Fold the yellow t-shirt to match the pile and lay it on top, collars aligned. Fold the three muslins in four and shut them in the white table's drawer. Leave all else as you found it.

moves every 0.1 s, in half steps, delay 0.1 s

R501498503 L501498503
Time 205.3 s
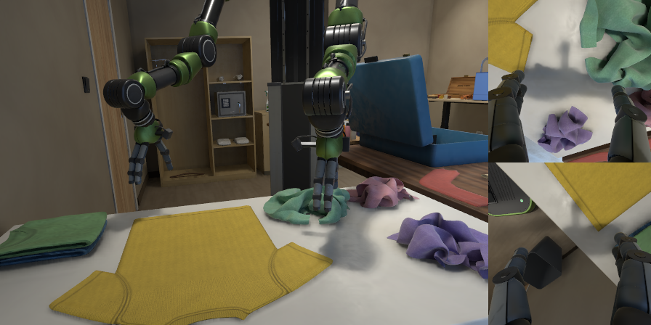C514 R430560463500600500458500409126t500425646i512574647m488574647e461473518 L545565417500600500542500591126t500575645i512426647m488426647e568478476

R501500503497504501500
R502504505493512501500
R503508508486520502500
R505512512483524503500
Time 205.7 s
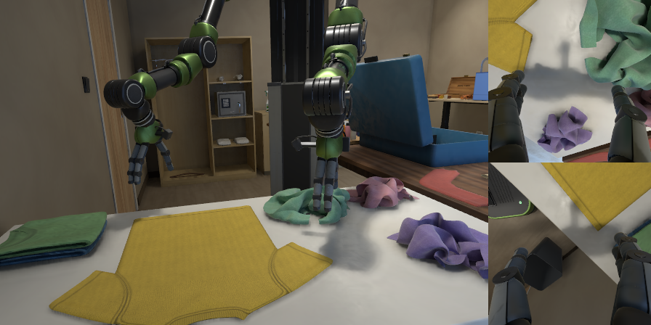C514 R430560463500600498454498411126t500425646i512574647m488574647e461474519 L545565417500600500542500591126t500575645i512426647m488426647e568478476

R508512515483526503500
R511512519481528502500
R511512523480530503500
R513512527479530503500
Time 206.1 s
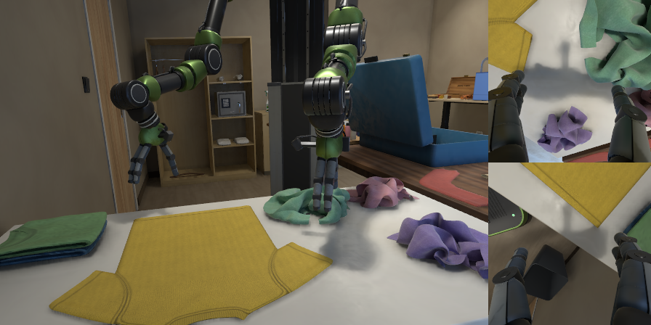C514 R431563465497599487440488421126t500425646i512574647m488574647e464479528 L545565417500600500542500591126t500575645i512426647m488426647e568478476

R514510530479532503500
R517508533479532503500
R518504539479532498500
R521502542479530492500
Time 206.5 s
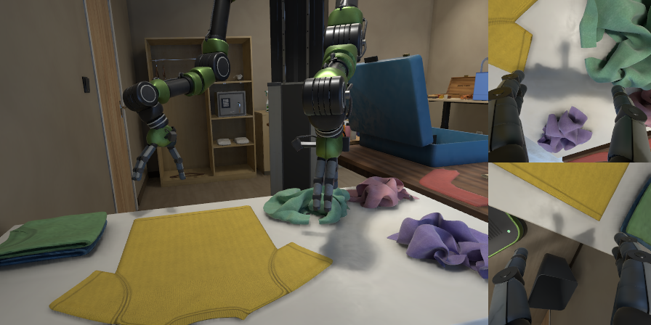C514 R434565470492597475426477437126t500425646i512574647m488574647e471485541 L545565417500600500542500591126t500575645i512426647m488426647e568478476

R524500550479528485500
R529500562480524478500
R535500576481522475500
R541500586481522475500
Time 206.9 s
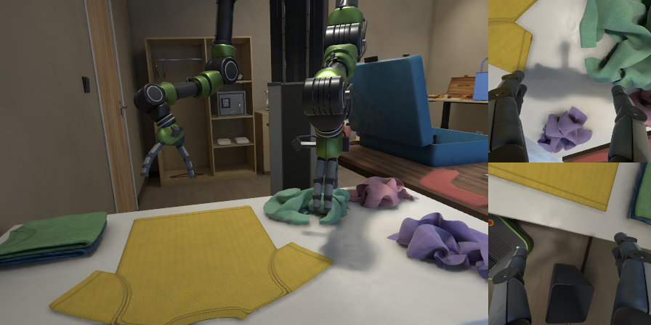C514 R438565479496593465414479453126t500425646i512574647m488574647e478488554 L545565417500600500542500591126t500575645i512426647m488426647e568478476

R545500593481522475500
R549500597481520475500
R549500597482518477500
R550500600484518478500
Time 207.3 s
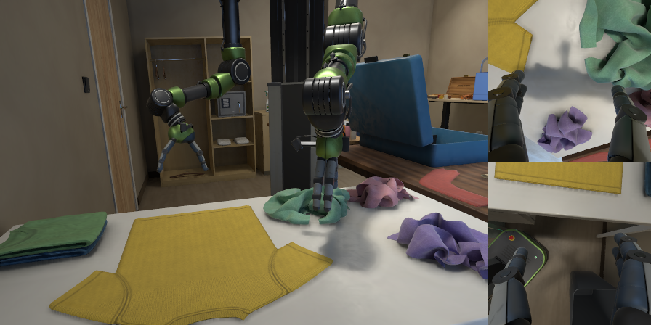C514 R446565495505589454406488467126t500425646i512574647m488574647e489489567 L545565417500600500542500591126t500575645i512426647m488426647e568478476

R549500597486518479500
R547502593486516479500
R536502570489512486500
R520500540
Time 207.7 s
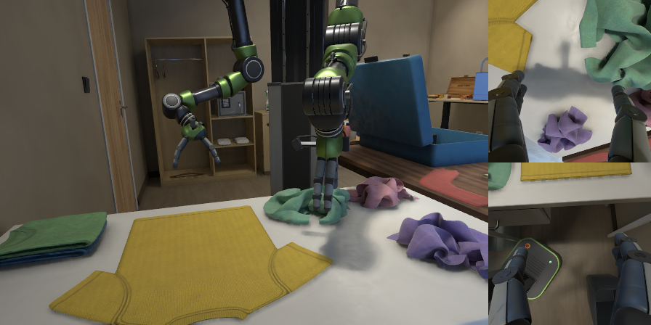C514 R455565512511583445403498478126t500425646i512574647m488574647e503487573 L545565417500600500542500591126t500575645i512426647m488426647e568477475

hold
hold
hold
hold
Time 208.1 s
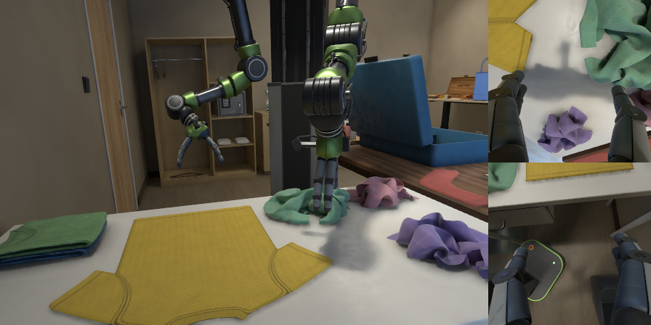C514 R456565515512582444402500479126t500425646i512574647m488574647e507486572 L545565417500600500542500591126t500575645i512426647m488426647e568477475

hold
R503498504
hold
hold
hold
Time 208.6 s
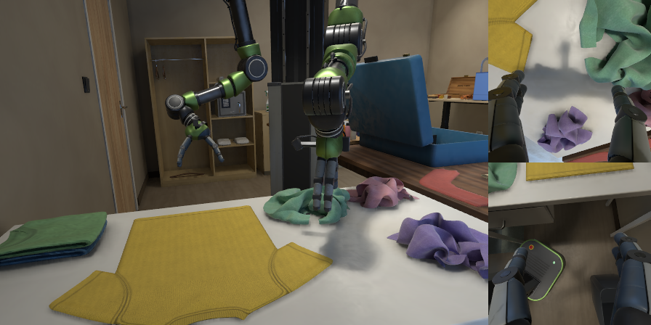C514 R456565515512582444402500479126t500425646i512574647m488574647e507486572 L545565417500600500542500591126t500575645i512426647m488426647e568477475

B501499500
B505496503
B512490507
B520482512
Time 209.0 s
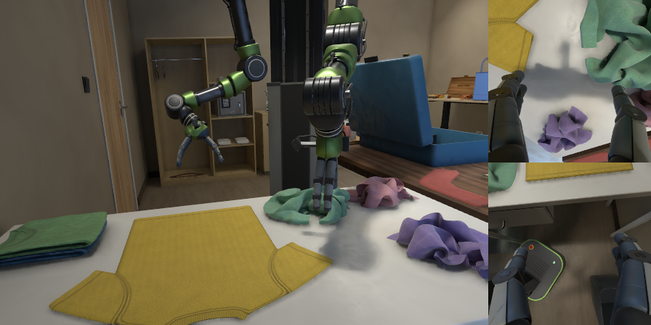C514 R456564514512582444402499479126t500425646i512574647m488574647e506486572 L545565417500600500542500591126t500575645i512426647m488426647e568477475

B529475516
B536470520
B542465523
B546461526
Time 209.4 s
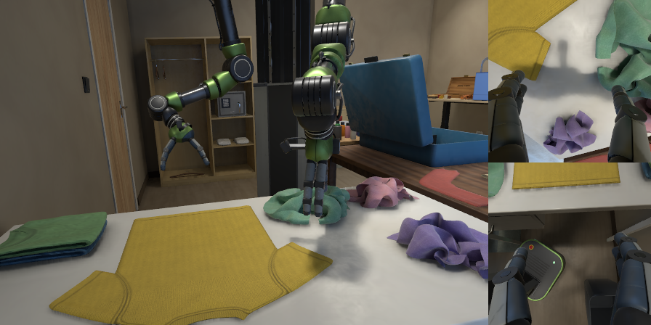C514 R442565502515582444404499474126t500425646i512574647m488574647e492486564 L536565410500600500537500593126t500575645i512426647m488426647e558477470

B549459528
B551458529
B551457529
B550458528
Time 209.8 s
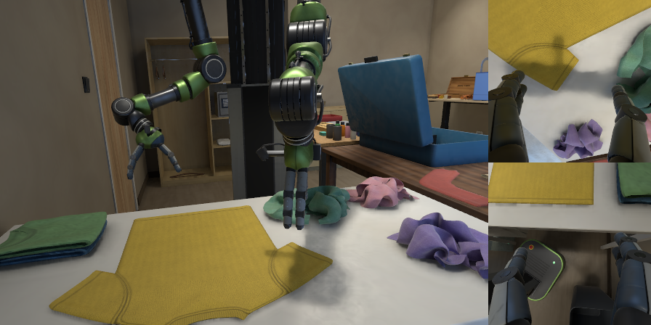C514 R422565481519582446406500466126t500425646i512574647m488574647e467486547 L523565397500600500529500596126t500575645i512426647m488426647e540477459

B548460527
B544463524
B539468522
R504498505 B532473518
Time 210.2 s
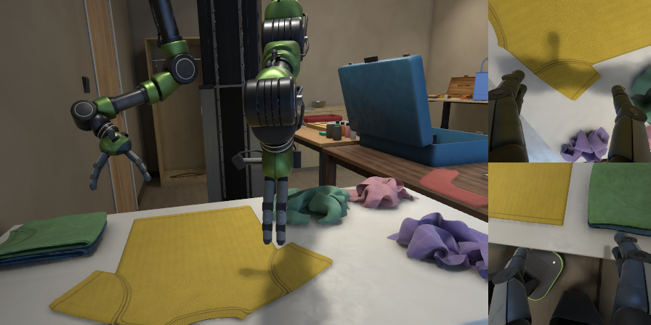C514 R404565460524582448409500458126t500425646i512574647m488574647e444486529 L512565384500600500522500598126t500575645i512426647m488426647e524477448

B525479514
B517485510
B508493505
hold
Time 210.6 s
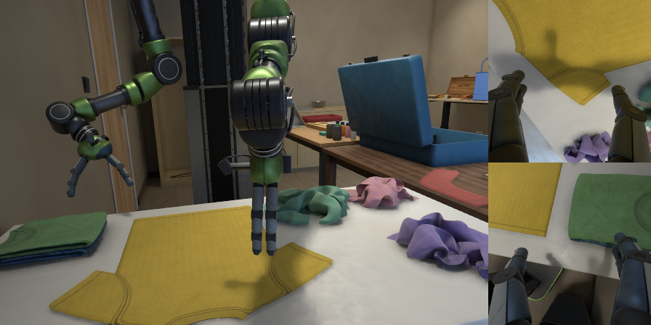C514 R396565450526582449411500455126t500425646i512574647m488574647e432486519 L507565377500600500518500598126t500575645i512426647m488426647e516478441

hold
hold
hold
hold
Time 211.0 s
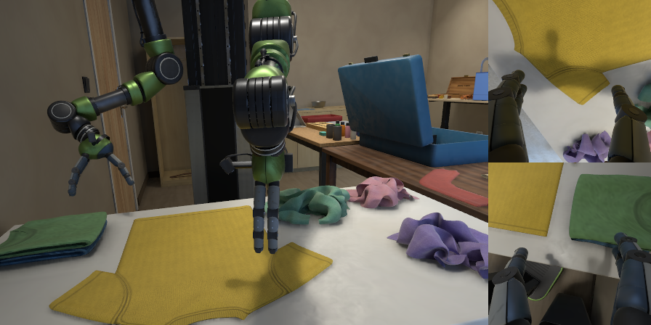C514 R397565451525582448411499455126t500425646i512574647m488574647e431486518 L508565378500600500518500598126t500575645i512426647m488426647e515478441

hold
hold
hold
hold
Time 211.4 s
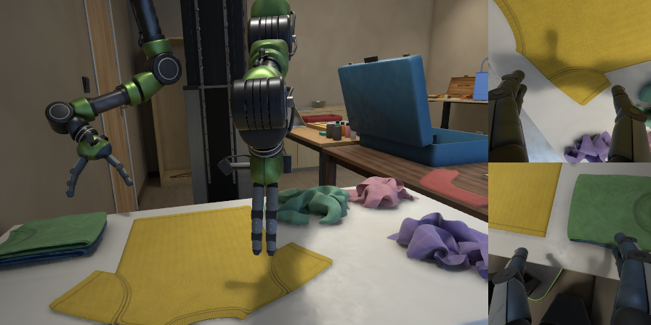C514 R397565450526582449411500455126t500425646i512574647m488574647e431486518 L507565377500600500518500598126t500575645i512426647m488426647e515477440

hold
hold
R501500498t500501500i500499500m500499500 L499498502500498500500t500499500i500501500m500501500
R510496489504502502500t500509500i500491500m500491500 L501498503497492501500t500491500i500509500m500509500
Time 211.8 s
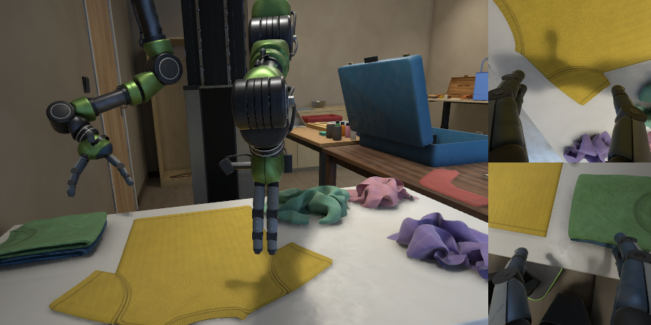C514 R397565450526582449411500455126t500425646i512574647m488574647e431486518 L508565378500600500518500598126t500575645i512426647m488426647e515477440

R520492479507502504500t500512500i500488500m500488500 L504498505496484503500t500488500i500512500m500512500
R529488470511504505500t500511500i500489500m500489500 L508498506494478504500t500489500i500511500m500511500
R532488467511504505500t500511499i500490499m500490499 L508496506493474505500t500489500i500511500m500511500
R534488464511504505500t500511500i500489500m500489500 L507496508491472504500t500489500i500511500m500511500
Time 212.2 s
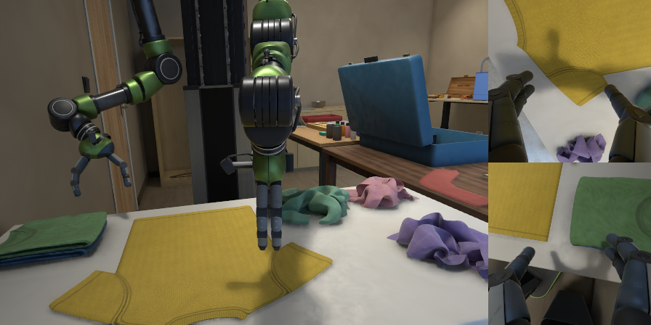C514 R400564446523585453410500456106t500438646i512561647m488561647e430486521 L508565378499600498508502600107t500562646i512439647m488439647e516479442

R534488464511504505500t500511500i500489500m500489500 L505496507491472504500t500489500i500511500m500511500
R535488462512506506500t500512500i500488500m500488500 L507496508493470505500t500489500i500511500m500511500
R539486464512506506500t500511500i500489500m500489500 L508494506493470505500t500489500i500511500m500511500
R541486465512506506500t500511500i500489500m500489500 L510494507492468507500t500489500i500511500m500511500
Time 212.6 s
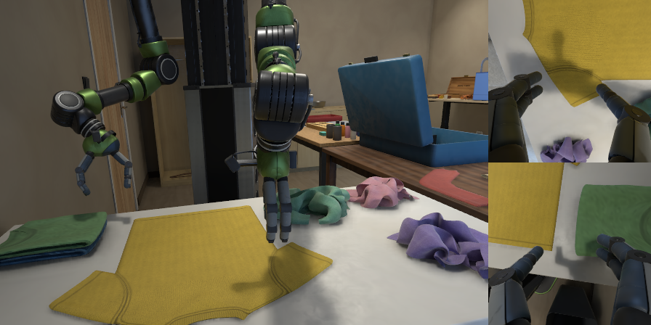C514 R407562439517589459409499459077t500452646i512547647m488547647e426486524 L509564379497600492489507599079t500549646i512453647m488453647e518481448

R543484468512504506500t500512500i500488500m500488500 L510492507490468506500t500489500i500511500m500511500
R546484472512504506500t500512500i500488500m500488500 L509492509490468506500t500489500i500512500m500512500
R546484476514506507500t500512500i500488500m500488500 L509490509491466504500i500507500m500507500
R546484481514506507500t500501500i500499500m500499500 L510490507490466506500t500493498i500506499m500506499
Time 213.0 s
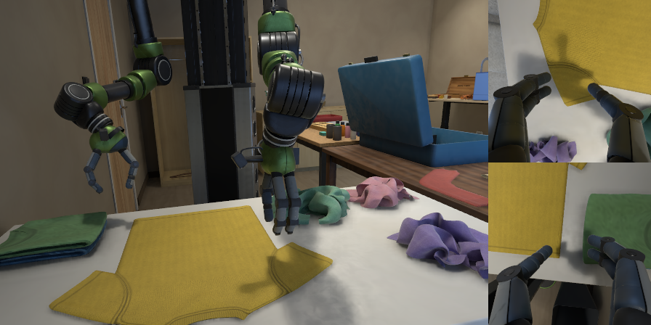C514 R414559433512593466408498462049t500466646i512533647m488533647e420487525 L511563380495599486470512595053t500535646i512466647m488466647e520484454

R547484488514506507500t500508498i500494499m500494499 L510490507490464506500t500497500i500503500m500503500
R547482495512504506500t500504500i500496500m500496500 L510490507491464504500t500493499i500505499m500505499
R548482502512504506500t500505500i500495500m500495500 L512490508494462504500t500486497i500511498m500511498
R548482507510504503500t500502500i500497500m500497500 L512488508498462504500t500498500i500502500m500502500
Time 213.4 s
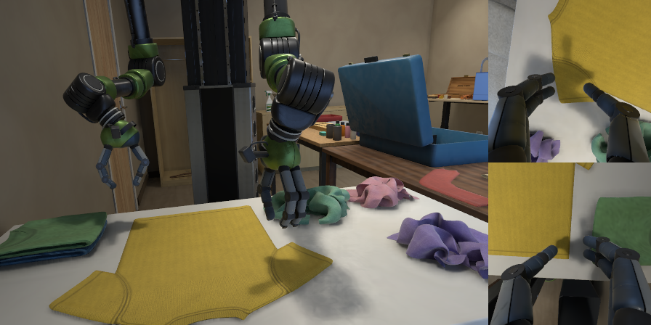C514 R423557431506597475406497465037t500473645i512527647m488527647e416487523 L513561381496598480449516585040t500528645i512471646m488471646e522486461

R550482512508504502500t500512497i500491498m500491498 L512486506502462505500t500504501
R552480513507504499500t500503499i500497499m500497499 L512484508504462505500
R554480514507504499500t500498500i500500501m500500501 L512484508504462505500
R555480515505504498500t500494502i500503501m500503501 L512482506505460503500
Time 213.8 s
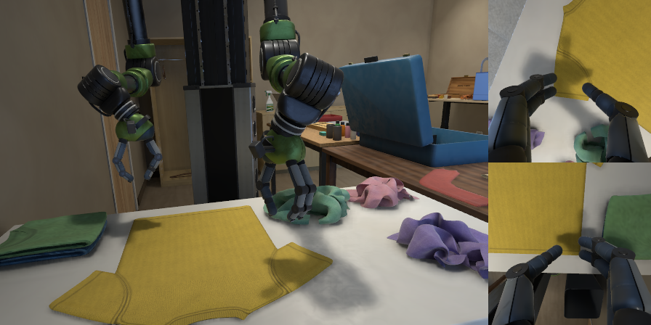C514 R432553433504598480405497467025t500480644i512521646m488521646e413487524 L515559382499598480430513570039t500529645i512473646m488473646e522487465

R555480515504504500500 L512482506505460503500
R559480517506504501500 L512480506507460504500
R559480517507504499500 L512478506504460505500
R561480518507504499500 L512476506504460505500
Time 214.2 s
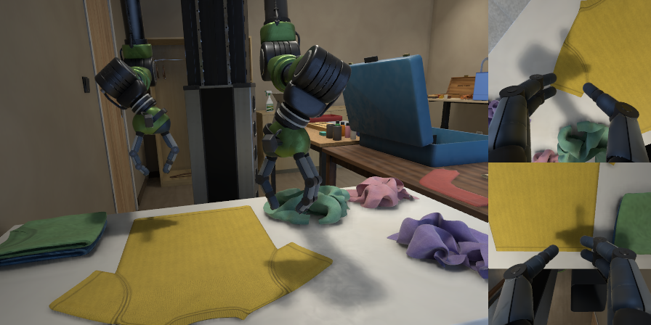C514 R442550435502599484405497470032t500474646i512524647m488524647e410487524 L517556383501599484414509551040t500529645i512472646m488472646e523487468

R560480519 L512476506504462505500
R562478520504502500500 L514476507505462503500
R563478521507502499500 L514474507505462503500
R563480521507504499500 L514472507505462503500
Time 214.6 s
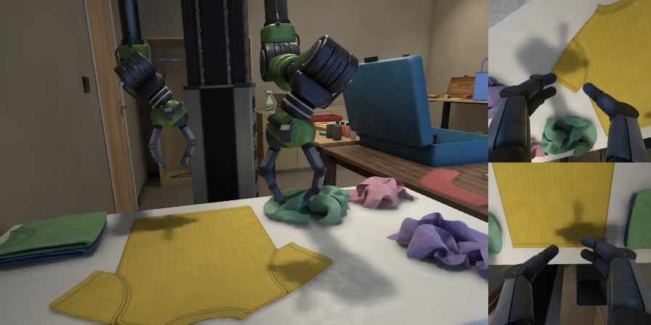C514 R453546439502599487404498472033t500474646i512524647m488524647e407487523 L520552384502599488404506529040t500529645i512472646m488472646e523488471

R564480524507504499500 L512472506504462505500
R563480526504504500500 L514472507505464503500
R563478526504502500500 L514472507505464503500
R562478527505504498500 L513472505505466503500
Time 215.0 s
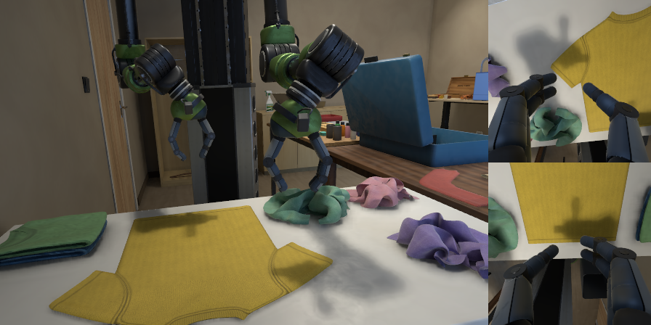C514 R465543443501600491403499474033t500474646i512524647m488524647e405488519 L522547385503600492400503506040t500529645i512472646m488472646e523488473

R561480526507504499500 L512472506505466503500
R560480528 L512472506504468502500
R560480528506502501500 L512472506504468502500
R559480530504502500500 L512472506503468504500
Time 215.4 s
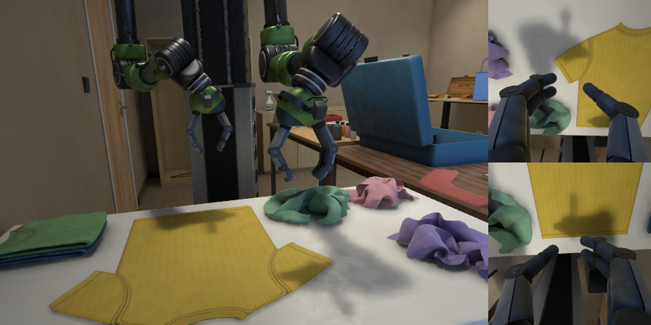C514 R476539447500600494403499476033t500474646i512524647m488524647e405488515 L525542386502600495401502485040t500529645i512472646m488472646e523488475

R558482532505502498500 L512472506503470504500
R555482533505502498500 L512472506504472502500
R553482529504502500500 L512474506505472503500
R550482530504504500500 L512474504504472502500
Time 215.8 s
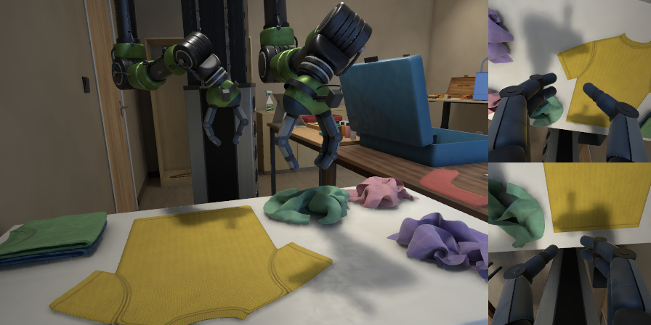C514 R486536453500600497403500477033t500474646i512524647m488524647e407489510 L527537386501600498406500467040t500529645i512472646m488472646e523489477

R546484528504504500500 L512476504504476502500
R532488521 L507482504502484501500
hold
hold
